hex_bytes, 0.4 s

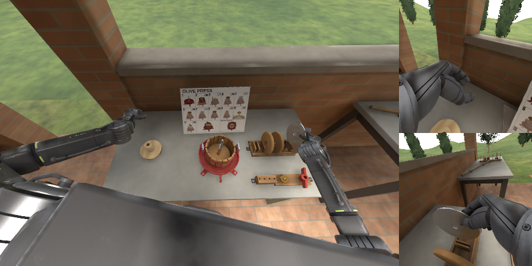R 515 565 359, -2 65 76, 100 0 2, 0, tips 13 36 105, 20 45 106, 5 46 105, -8 35 47, -18 35 43. L -282 494 441, 43 66 62, 79 7 -61, 26, tips 13 -20 104, 18 -59 106, 4 -58 105, -10 -59 102, -23 -60 91. Base. Camera 774, 0 83 55, 100 0 0

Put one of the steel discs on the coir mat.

90B7E2700812807817FFF800800800800800800800800800800800800800800800800800800800800800AC9800800800800800800800800800800800800800800800800800800
